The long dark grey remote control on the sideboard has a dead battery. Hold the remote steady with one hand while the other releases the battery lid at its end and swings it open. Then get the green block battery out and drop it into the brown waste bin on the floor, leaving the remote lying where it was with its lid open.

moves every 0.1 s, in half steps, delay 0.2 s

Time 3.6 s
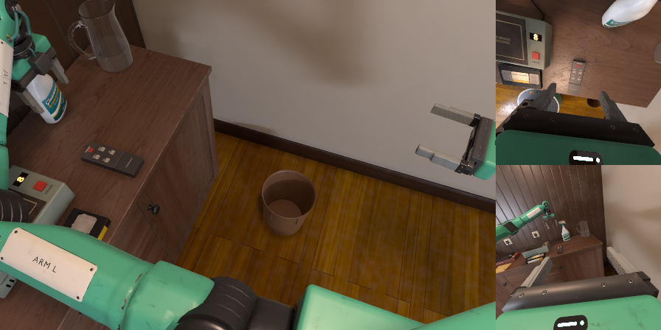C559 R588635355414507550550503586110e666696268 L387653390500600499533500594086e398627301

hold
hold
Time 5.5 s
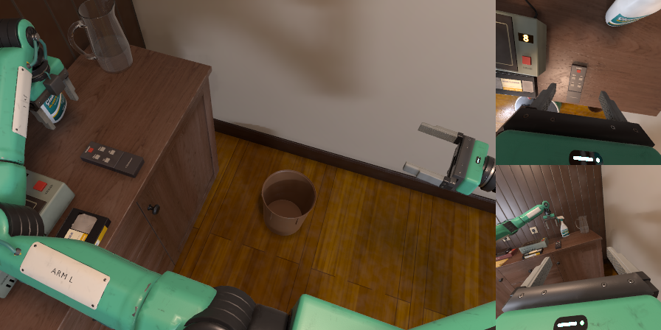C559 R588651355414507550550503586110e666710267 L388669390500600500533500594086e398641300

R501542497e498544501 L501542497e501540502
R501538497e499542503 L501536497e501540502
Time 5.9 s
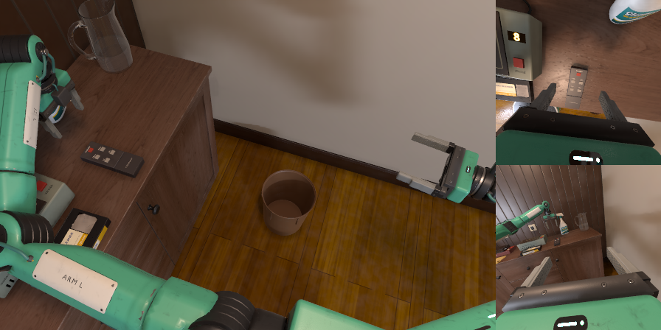C559 R588660355414507550550503586110e666719267 L388678390500600500533500594086e398650300

R501542497e498544501 L501542497e501540502
R501538497e499542503 L501536497e501540502
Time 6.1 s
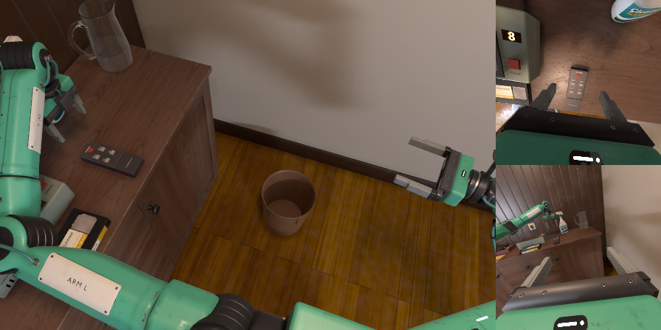C559 R588666355414507550550503586110e666726267 L388684390500600499533501594086e398656301

R501540497e499542503 L501538497e501540502
R501540497e498542501 L501540497e501540502
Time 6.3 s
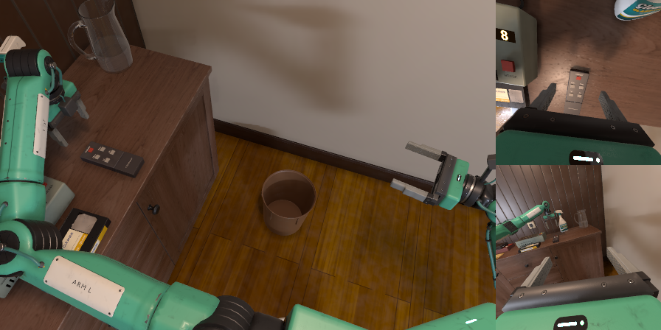C559 R588670355414507550550503586110e666730267 L388688390500600500533500594086e398661300

R501540497e498542501 L501538497e501540502
R501532497e501538506 L501530497e502538504
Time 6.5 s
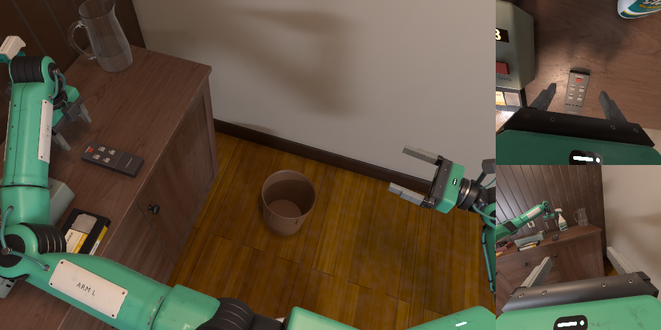C559 R588674355414507550550503586110e666733267 L388692390500600500533500594086e398663301

R501522497e502530508 L501520497e503530505
R502510499e501514506 L502508499
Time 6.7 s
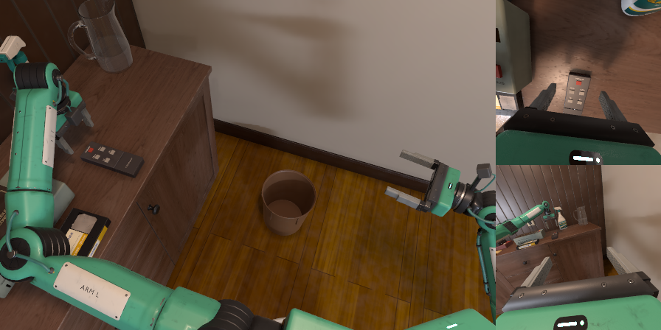C559 R588679355414507550550503586110e666739267 L388697390500600500533500594086e398670301

hold
hold
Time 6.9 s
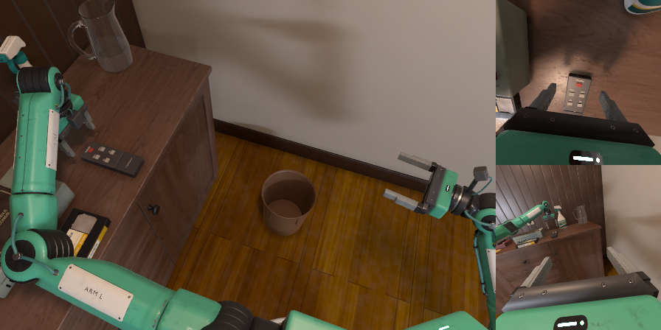C559 R588680355414507550550503586110e666741268 L388698390500600500533500594086e398671301

hold
R501500497
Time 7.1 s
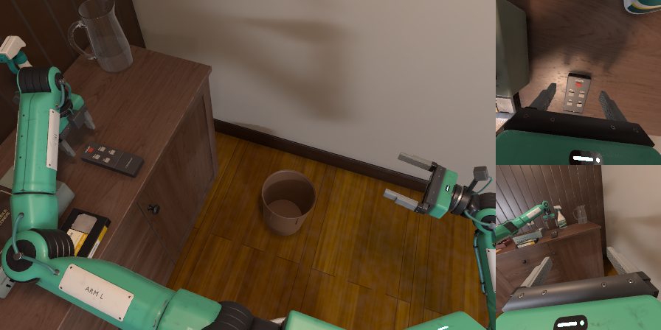C559 R588680355414507550550503586110e666741268 L388698390500600500533500594086e398672301

hold
L505506496
L509516496
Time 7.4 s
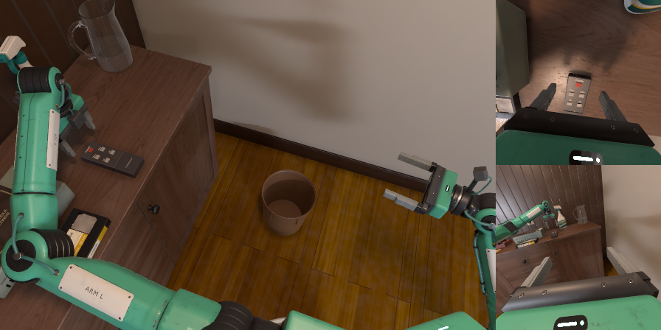C559 R588680355414507550550503586110e666741268 L388698390500600500533500594086e398672301

L511534495
L514548493502500499500
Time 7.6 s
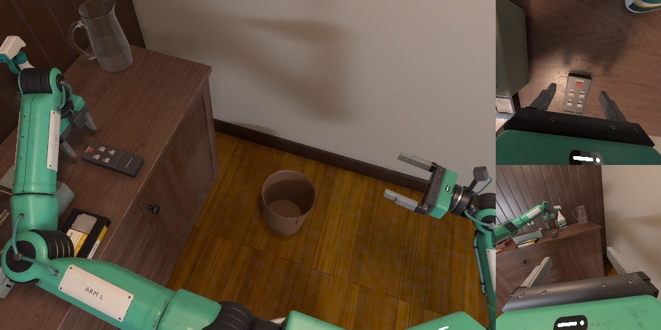C559 R588680355414507550550503586110e666741268 L388700390500600500533500594086e398672300

L513550494
L507542497
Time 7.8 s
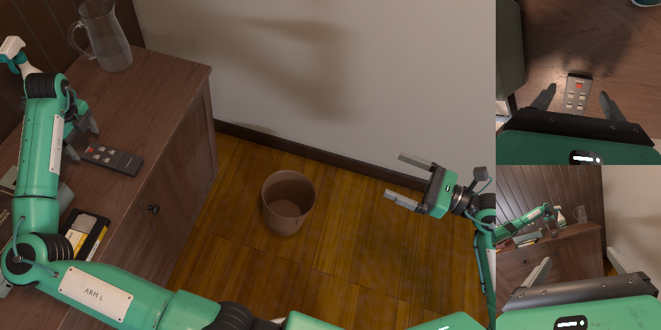C559 R588680355414507550550503586110e666741268 L390705389500600500533500594086e397674298

L504532498
L502524499
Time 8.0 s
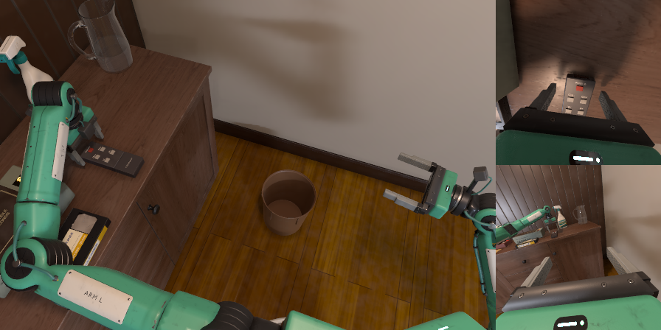C559 R588680355414507550550503586110e666741268 L390710389500600500533500594086e397676297

L501514497
L501504497
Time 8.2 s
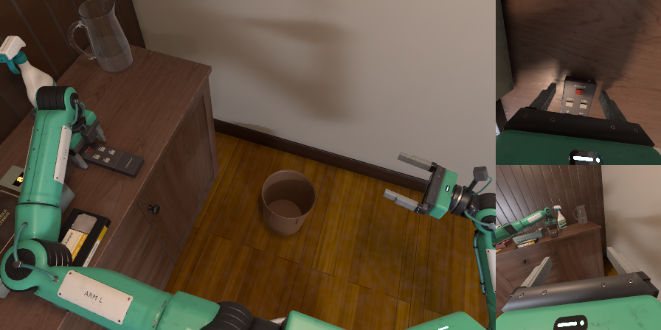C559 R588680355414507550550503586110e666741268 L391713389500600500533500594086e396676297

hold
hold
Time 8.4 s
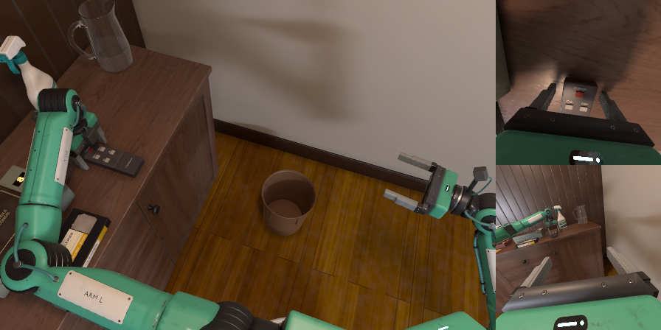C559 R588680355414507550550503586110e666741268 L391714389500600500533500594086e396676296

hold
hold
hold
L500496500
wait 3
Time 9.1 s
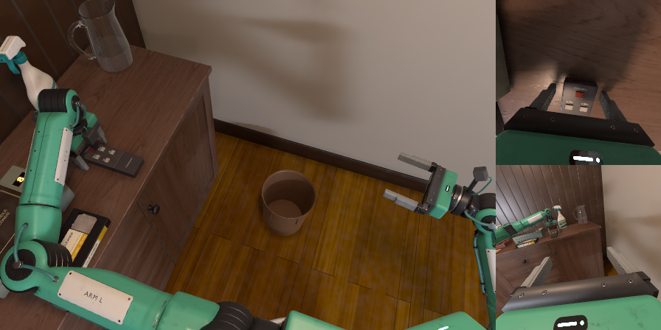C559 R588680355414507550550503586110e666741268 L390714389500600500533500594086e396676297

L501498497500500500460
L501498497500500500460
L501496497500500500460
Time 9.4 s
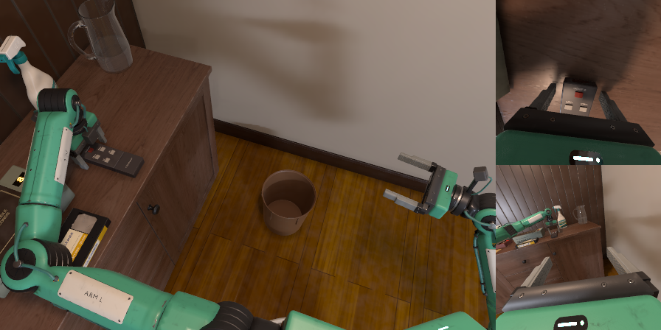C559 R588680355414507550550503586110e666741268 L390714389500600500533500594086e396676297

L501496497500500500460
L501496497500500500490
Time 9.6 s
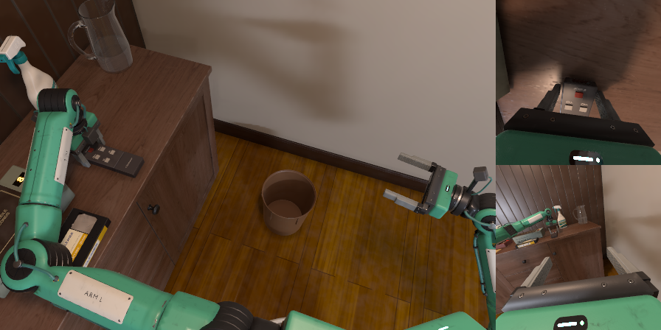C559 R588680355414507550550503586110e666741268 L390714389500600500533500594059e396676297

L501496497500500500490
L501496497500500500490
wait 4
R496498497501500497460 L504484498
R492500497500500496460 L507468497
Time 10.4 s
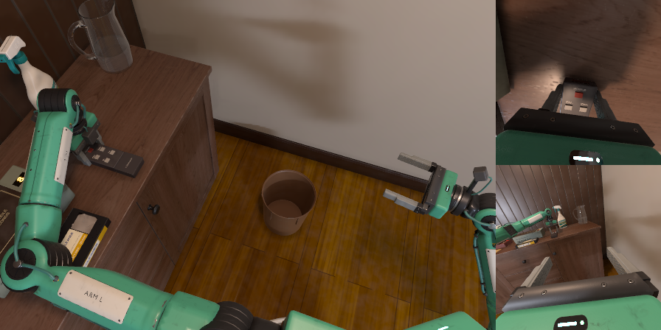C559 R588680355414507550550503586110e666741268 L390714389500600500533500594059e396676297

R486500498500502491460 L518446496
R477502498500504487460 L531434496501502497500
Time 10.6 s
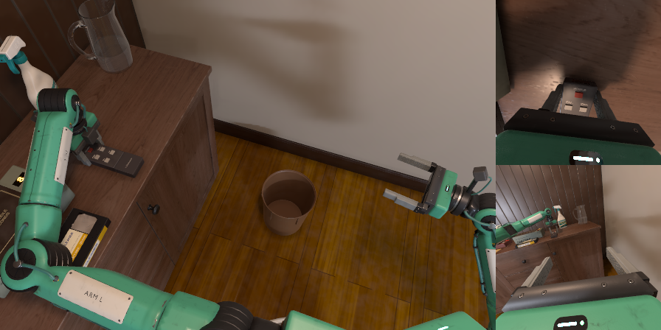C559 R587680355414507550550502586098e666741268 L390713389500600500533500594059e396676297

R468504497500504482461 L559442494504504494500
R464504499501504478500 L582462492506506489500
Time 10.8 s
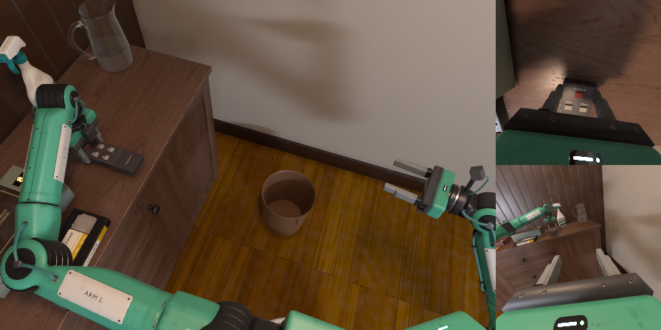C559 R586680355414510550551501586069e667740269 L392708389500600500533500594059e397676297

R462504498501504475500 L599480493507506486500
R461504496501504475500 L607492492507506486500
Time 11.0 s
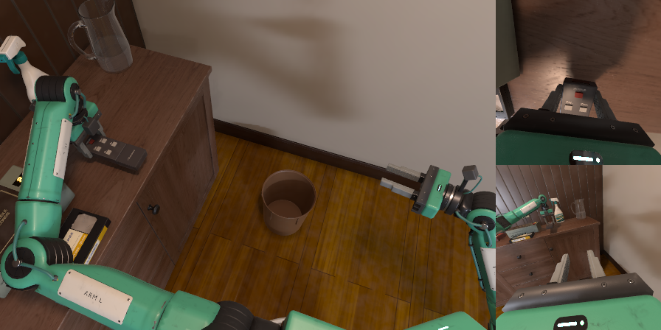C559 R582681355416515552552498585030e667737272 L398702389502600501534498594059e397675298

R459506497500504476500 L611498492507508486500
R460504499500504476500 L611498492508508483500
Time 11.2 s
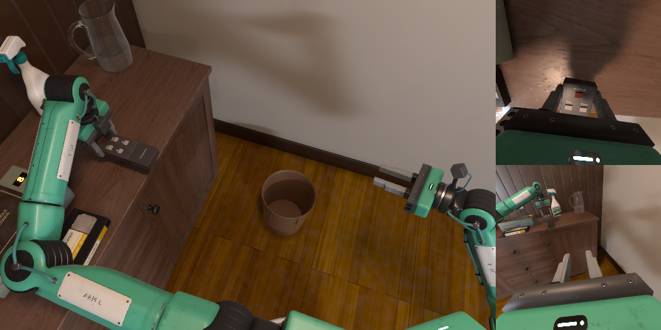C559 R577682356419525554553491584030e667732278 L411700388508600504536493593059e396676297

R460504499501504475500 L611496492508508483500
R461504496502504477500 L608496491508508483500
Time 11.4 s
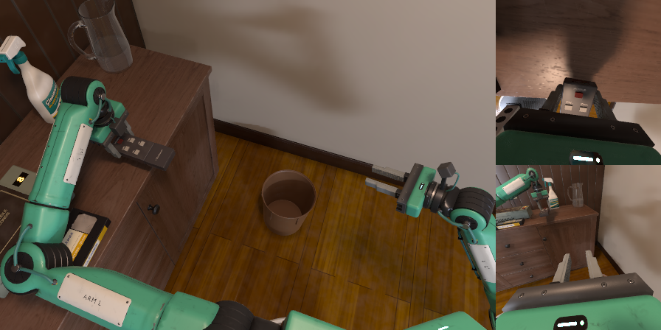C559 R574682356422530554553488584030e666730280 L419700388511599506538490592059e396676297

R461504496501504478500 L609496493508508483500
R461502496500504476500 L611496492508506483500
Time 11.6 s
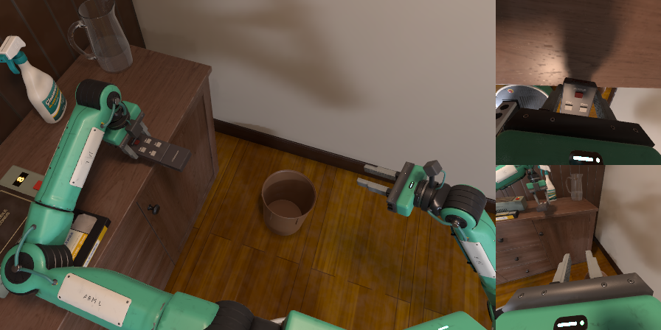C559 R568683356427538556553481582030e664725287 L434700387518598509541484590059e396677297

R462504498500506476500 L611496492508506483500
R462504498501506475500 L611496492508508483500
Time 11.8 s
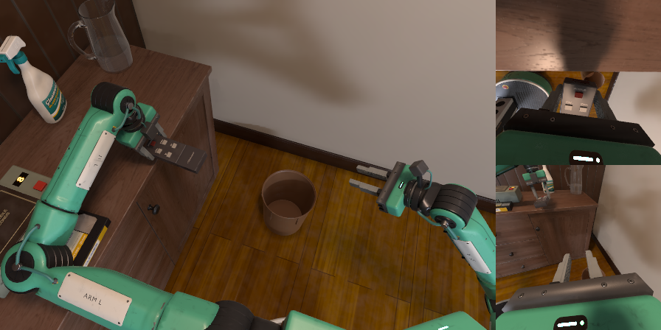C559 R564684356431544557553477582030e661721292 L445700386524596511542480588059e397676298

R462502498501504475500 L611496492508508483500
R462502498500504476500 L611496492508506485500
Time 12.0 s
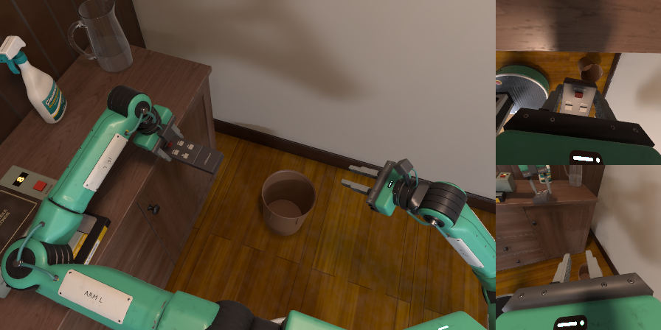C559 R559685356437550559552472580030e658716297 L457700385529595513542475587059e397674299

R463502497500504476500 L609496493508506485500
R463502497501504475500 L611494492508508483500
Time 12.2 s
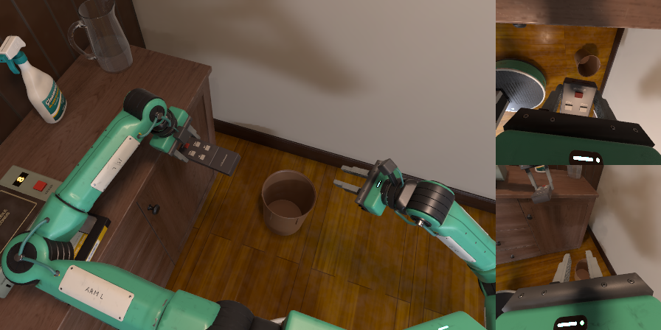C559 R555685356442556560551467580030e655711302 L469700384535593515543470585059e398671302

R463502496501504478500 L611496492508508483500e516474534
R463502497501504478500 L611496492508508483500
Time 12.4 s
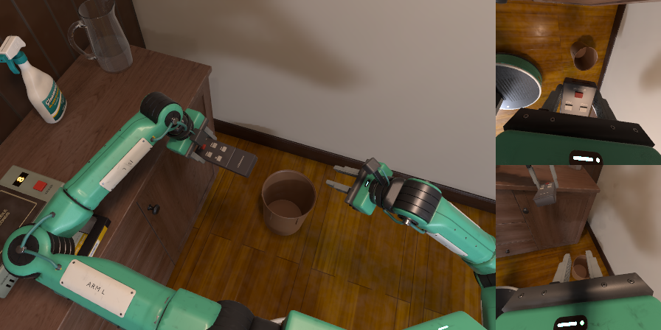C559 R552685356447560560549464579030e653709304 L477700384538591516544467584059e399670303

R468502497501504479500 L607496492508508483500
R475500499500504482500 L596494492508506485500e525460535
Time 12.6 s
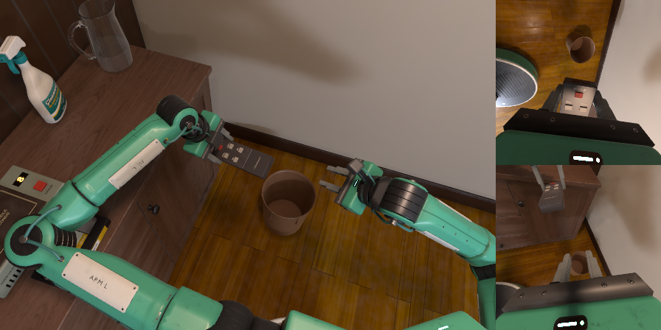C559 R547686356455565561547459578030e646702310 L492700383545588518544461581059e402665309

R483498497499502489500 L574496494506504489500
R490498498499500494500 L547494496503502492500
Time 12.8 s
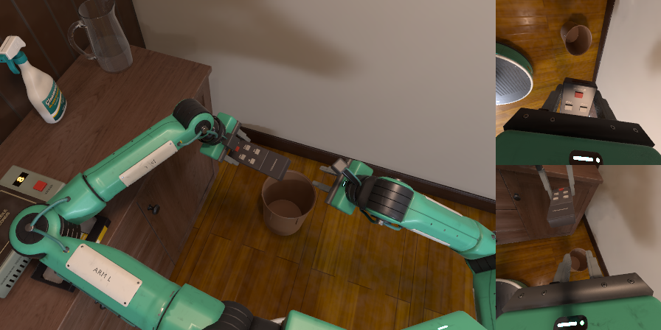C559 R543686356461568562545455577030e642698312 L503700382550585518544457579059e405661312

R496498497 L522496496502502495500
hold
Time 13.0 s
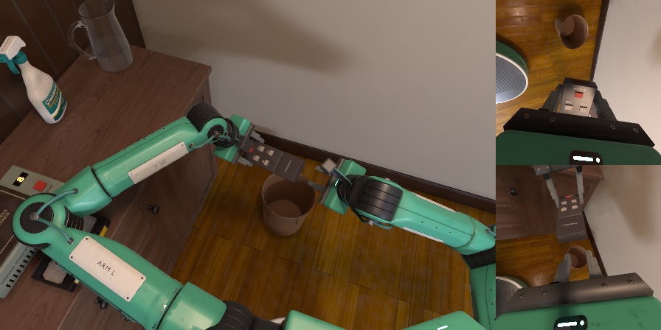C559 R542686356464569562544454577030e640696313 L510700382553583519544454577059e406658314

hold
hold
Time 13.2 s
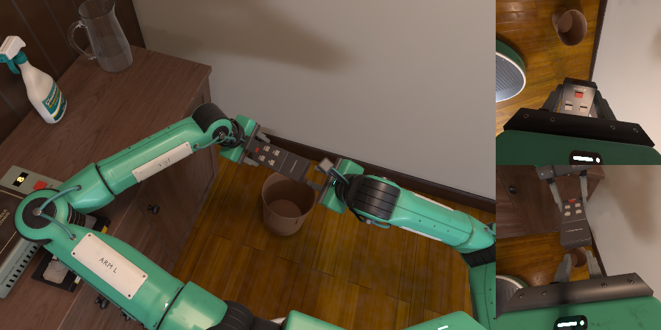C559 R541686356464570562543453577030e640696314 L511700381554582520544453577059e406658314

hold
hold
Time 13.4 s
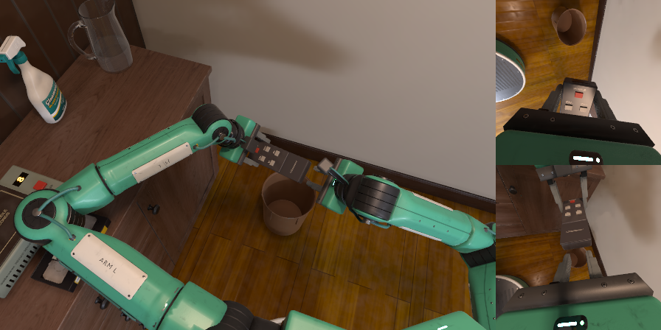C559 R541686356464570562543453577030e640696314 L511700381554582520543453577059e406658314

L502498499
R502498495
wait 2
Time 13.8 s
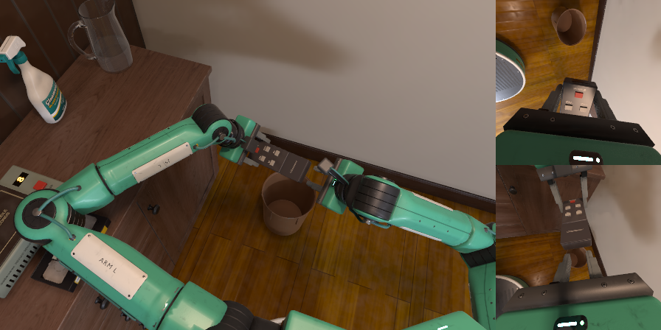C559 R541686356464570562543453577030e640696314 L511700382554582520543453577059e406658314

hold
R499496498
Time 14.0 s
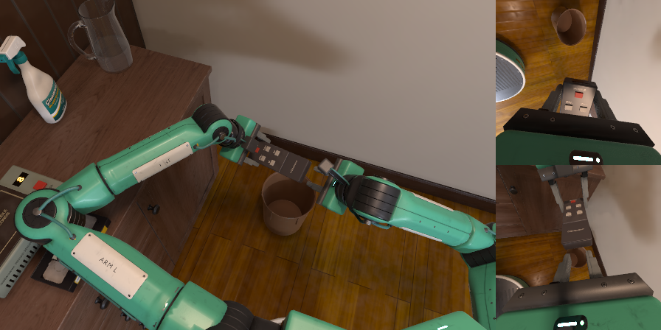C559 R541686356464570562543453577030e640696314 L511700382554582520543453577059e406658314

R494494501503500501500
R490494502
R490496502504500503500
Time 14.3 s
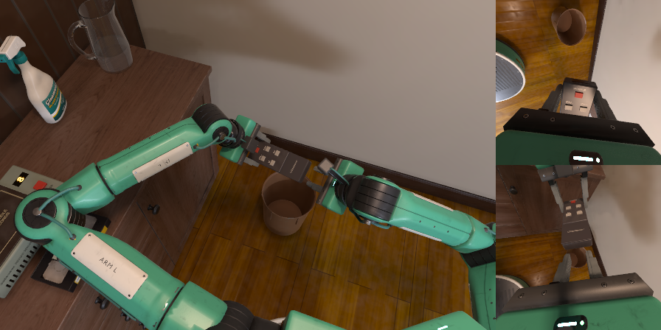C559 R541686356464570562543453577030e640696314 L511700382554582520543453577059e406658314

R492496502
R493500503
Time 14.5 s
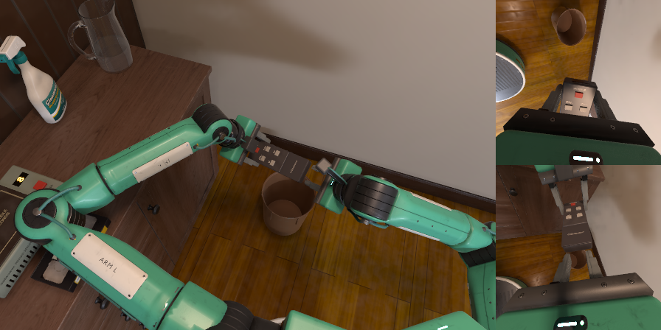C559 R539686357464568563543453577030e639696314 L511700382554582520543453577059e406658314

R492502506
R492502506
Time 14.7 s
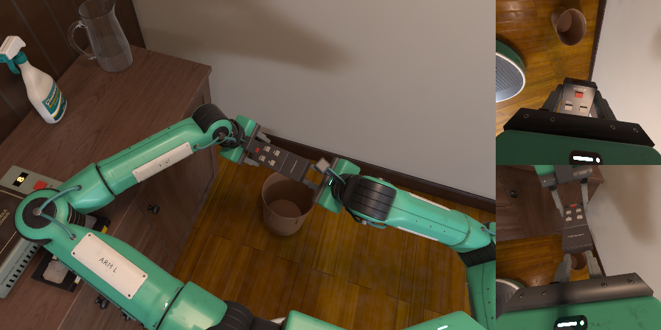C559 R539686357463568564544452576030e638696314 L511700382554582520543453577059e406658314

R493502503
R503498496 L503496496
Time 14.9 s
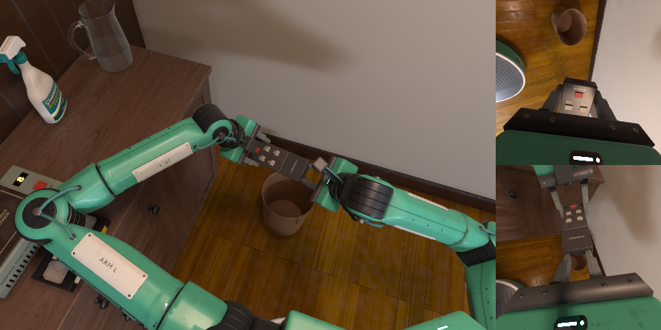C559 R538686358463568564544452576030e638696314 L511700382554582520543453577059e406658314

hold
hold
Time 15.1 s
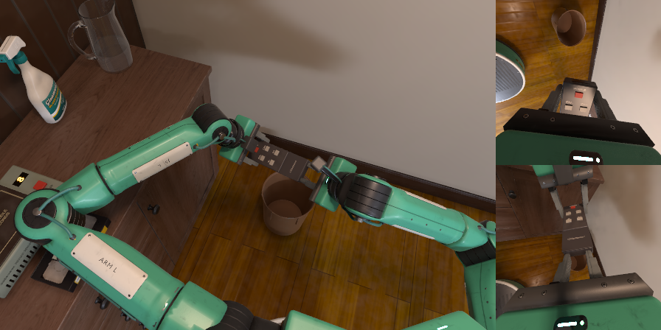C559 R538686358464568564544452576030e637696315 L511700382554582520543453577059e406658314

hold
hold
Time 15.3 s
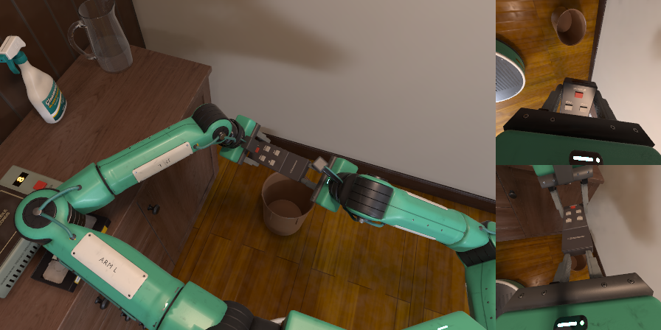C559 R538686358463568564544452576030e638696314 L511700382554582520543453577059e406658314

hold
R496496497
R493492499
R490488498502500499500
